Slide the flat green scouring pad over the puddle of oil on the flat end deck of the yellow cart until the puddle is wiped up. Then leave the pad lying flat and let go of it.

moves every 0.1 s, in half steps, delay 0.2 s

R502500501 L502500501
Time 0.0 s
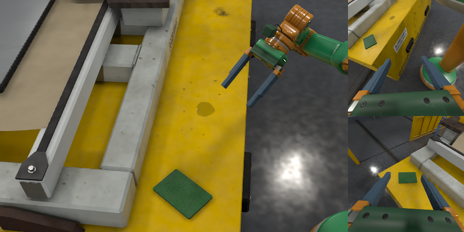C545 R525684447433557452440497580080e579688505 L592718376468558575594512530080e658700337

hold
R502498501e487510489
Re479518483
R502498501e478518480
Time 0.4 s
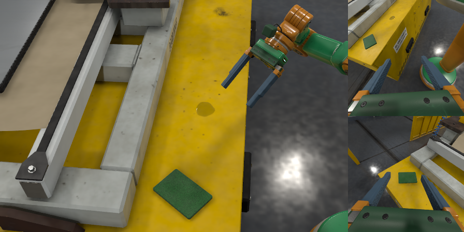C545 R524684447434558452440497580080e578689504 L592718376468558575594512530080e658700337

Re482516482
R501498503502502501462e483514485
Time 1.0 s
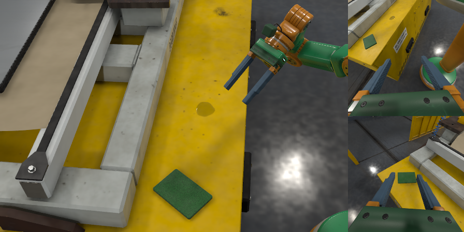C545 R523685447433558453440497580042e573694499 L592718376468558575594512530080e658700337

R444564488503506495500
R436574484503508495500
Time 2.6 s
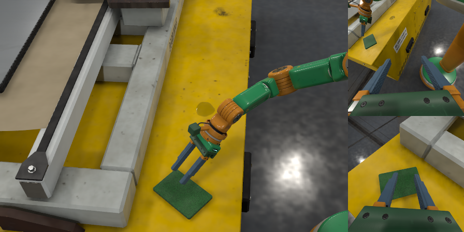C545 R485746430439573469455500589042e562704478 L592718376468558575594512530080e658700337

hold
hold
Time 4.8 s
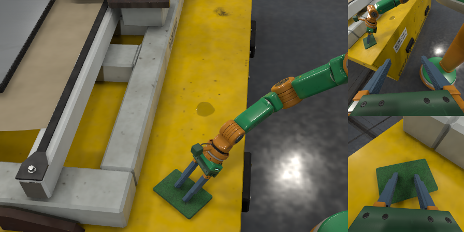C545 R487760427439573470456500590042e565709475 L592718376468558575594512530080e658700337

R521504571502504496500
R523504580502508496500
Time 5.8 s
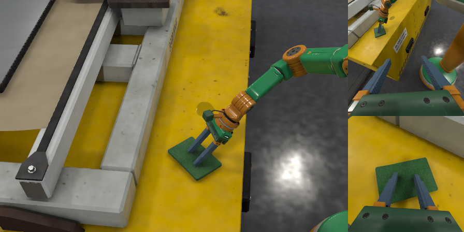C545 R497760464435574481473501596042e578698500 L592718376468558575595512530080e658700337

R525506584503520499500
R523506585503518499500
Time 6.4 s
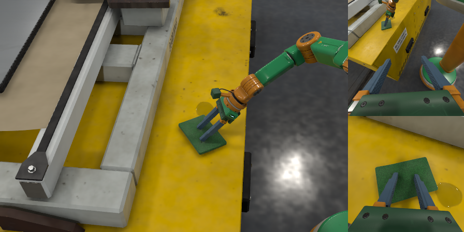C545 R504760490433574493491501600042e588694506 L592718376468558575594512530080e658700337

R517506569501510498500e526510502
R517506569501508498500e522508500
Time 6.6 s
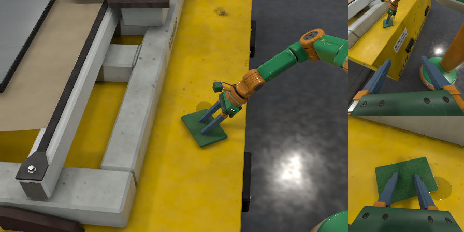C545 R505760497433574496495500600042e591694507 L592718376468558575594512530080e658700337

R515506568503506499500e519512498
R515506570502504501500e514512498
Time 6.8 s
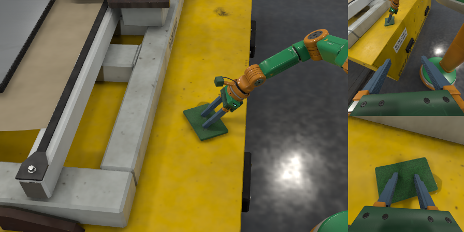C545 R507759504433574498498501600042e593694507 L592718376468558575594512530080e658700337

R514506567e508510497
R511506563
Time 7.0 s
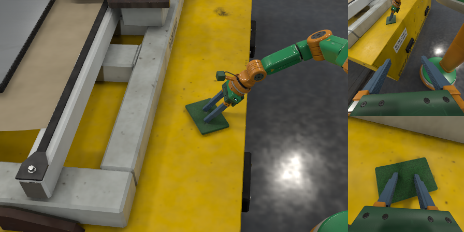C545 R509759510432574499499500600042e595695507 L592718376468558575594512530080e658700337

R506506556
R493504541502502501500
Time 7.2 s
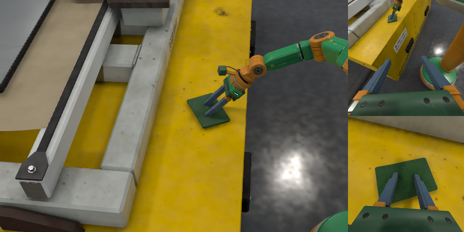C545 R510759517432573499499500600042e595696507 L592718376468558575594512530080e658700337

R480504522
R477504493
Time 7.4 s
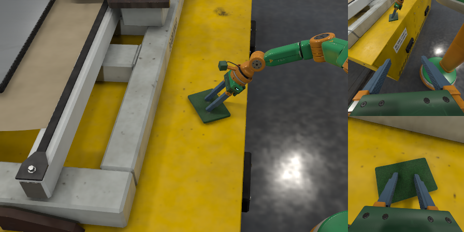C545 R511760522432573499499501600042e594697506 L592718376468558575594512530080e658700337

R480506468
R486506448
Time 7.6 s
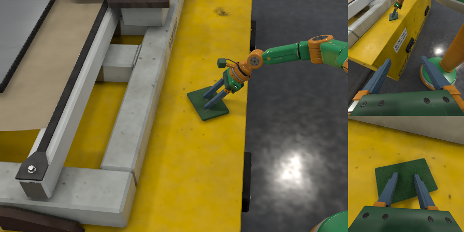C545 R508760523431573500500500600042e592697506 L592718376468558575594512530080e658700337

R489504437
R490504430499498497500
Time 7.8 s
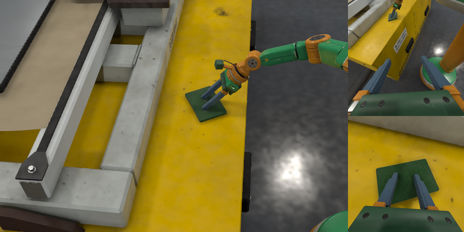C545 R507760519431573501500499600042e591696506 L592718376468558575594512530080e658700337

R491504428
R493504429
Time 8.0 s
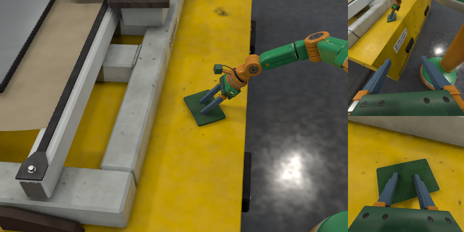C545 R505760513431573501500499600042e591695506 L592718376468558575594512530080e658700337

R494504430497500496500
R497504429
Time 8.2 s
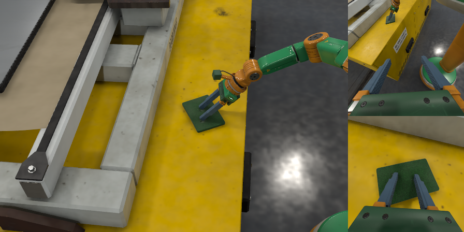C545 R504760506432573501500499600042e591698505 L592718376468558575594512530080e658700337

R497502429
R495502428
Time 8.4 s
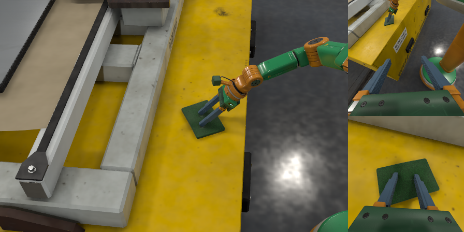C545 R504760499433574501501499600042e591701503 L592718376468558575594512530080e658700337

R494502430498498499500
R495502442
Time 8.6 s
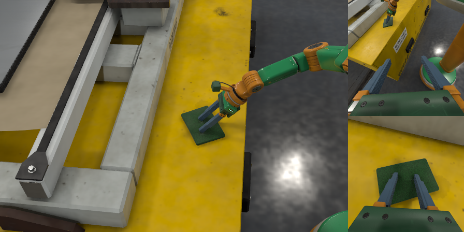C545 R503760492433574501501499600042e591704501 L592718376468558575594512530080e658700337

R496502458
R498502477
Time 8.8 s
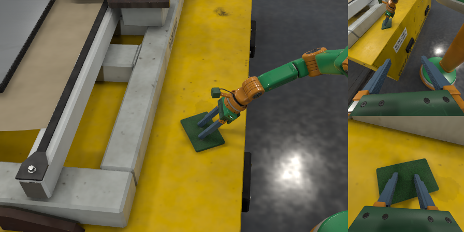C545 R502760486433574501500499600042e589706499 L592718376468558575594512530080e658700337

hold
hold
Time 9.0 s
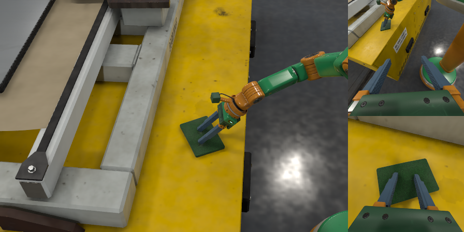C545 R502760482433574501500499600042e589707498 L592718376468558575594512530080e658700337

hold
R504484497
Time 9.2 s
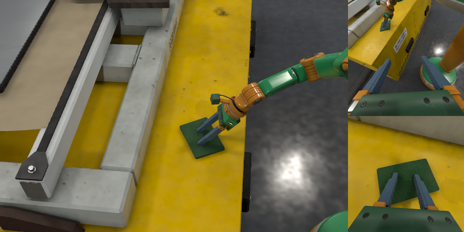C545 R502760482433574500500500600042e589707498 L592718376468558575594512530080e658700337

R506464496500500500538
R513436497
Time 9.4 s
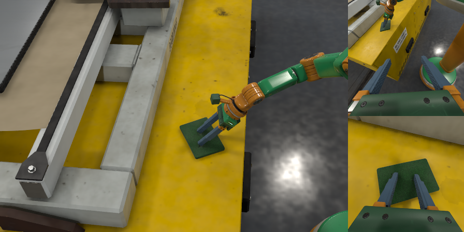C545 R502760482433574500500500600042e589707498 L592718376468558575594512530080e658700337

R523414498498500499500
R535408497
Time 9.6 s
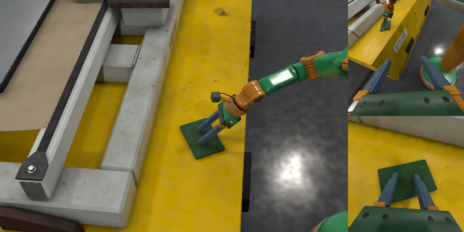C545 R503755481433574500500500600061e590705500 L592718376468558575595512530080e658700337

R541414498e518472522
R537436498
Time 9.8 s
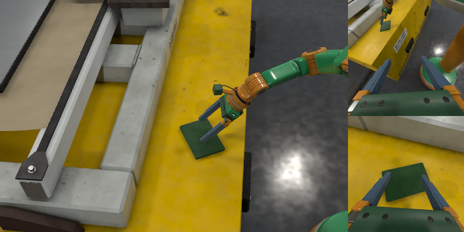C545 R505745481433575500500500600080e592702503 L592718376468558575595512530080e658700337

R526458497
R513480500
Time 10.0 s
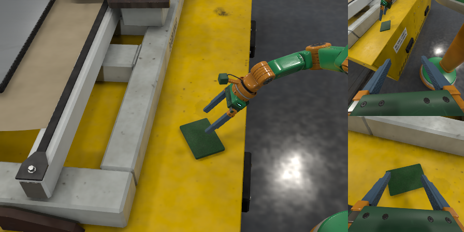C545 R510737481433574500500500600080e594700505 L592718376469558575595512530080e658700337

R504492500
hold
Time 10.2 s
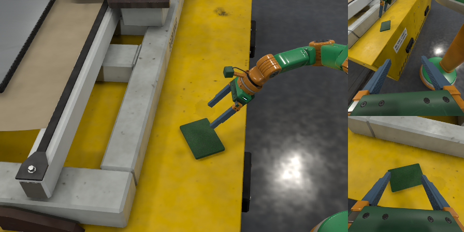C545 R512733481433574500500500600080e595699505 L592718376468558575595512530080e658700337

hold
L503500499
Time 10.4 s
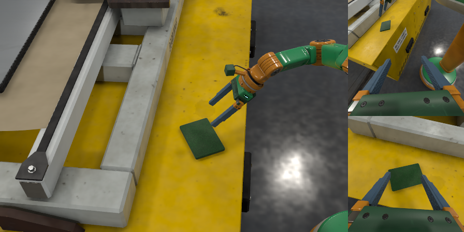C545 R512733481433575500500500600080e594699505 L592718376468558575595512530080e658700337

hold
hold
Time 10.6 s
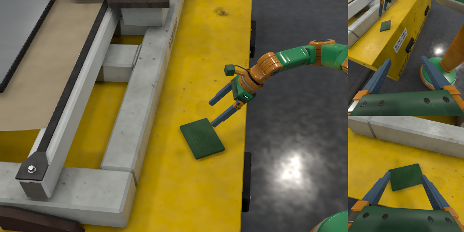C545 R512733481433575500500500600080e594699505 L592718376468558575594512530080e658700337

hold
hold
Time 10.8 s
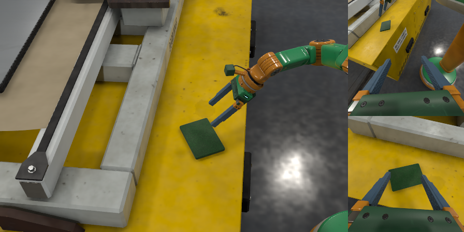C545 R512733481433575500500500600080e594699505 L592718376468558575594512530080e658700337

hold
hold
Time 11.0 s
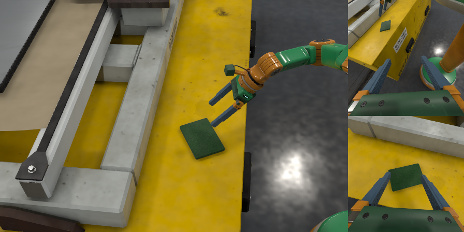C545 R512733481433575500500500600080e594699505 L592718376468558575594512530080e658700337

hold
hold
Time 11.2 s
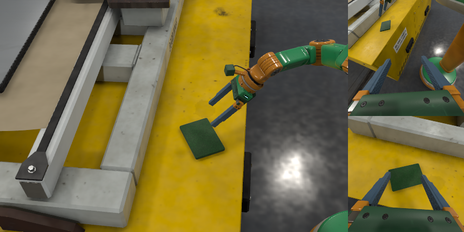C545 R512733481433575500500500600080e594699505 L592718376468558575594512530080e658700337

hold
hold
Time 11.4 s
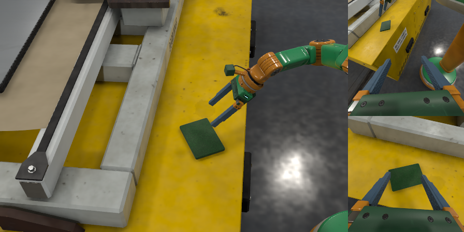C545 R512733481433575500500500600080e594699505 L592718376468558575594512530080e658700337

hold
hold
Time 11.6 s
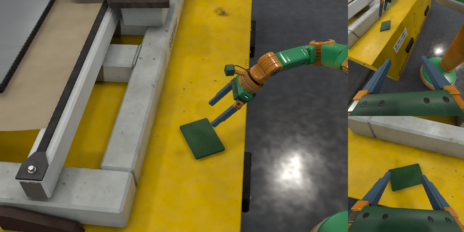C545 R512733481433575500500500600080e594699505 L592718376468558575594512530080e658700337

hold
hold
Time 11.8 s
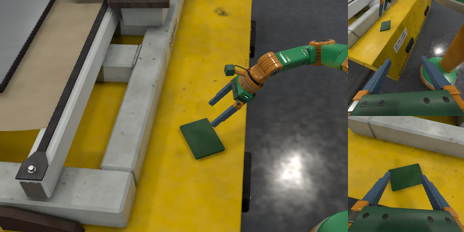C545 R512733481433575500500500600080e594699505 L592718376468558575594512530080e658700337

done
